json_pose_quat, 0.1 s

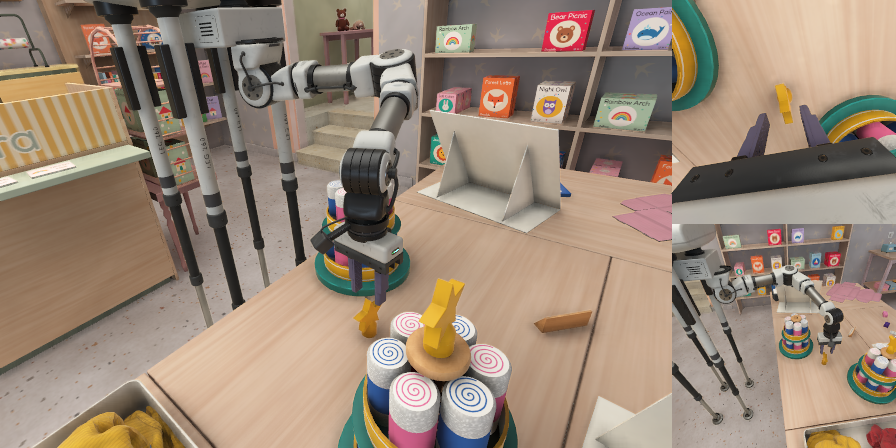R 740 -245 864, 0 -1 -100, -100 9 0, 44. Base. Camera 1026 -643 1274, -58 66 -49, 77 63 -6
{"arm": {"position": [0.740, -0.245, 0.864], "rotation": [0.001, 0.673, -0.739, 0.003], "gripper": 0.044}, "base": [0.000, 0.000, 0.000]}

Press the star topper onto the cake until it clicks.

{"arm": {"position": [0.739, -0.245, 0.840]}}
